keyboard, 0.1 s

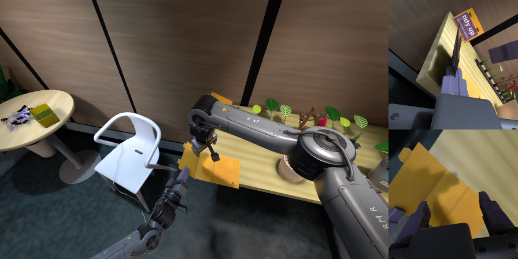R 48 596 414, 10 95 30, 80 -25 55, 80. L -37 678 343, 36 14 92, 68 -71 -16, 0. Base. Camera 719, 0 75 66, 100 0 0

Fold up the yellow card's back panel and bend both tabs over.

R> a3 r2 k2 q4 l1 L> d3 r3 w1 i1 j4
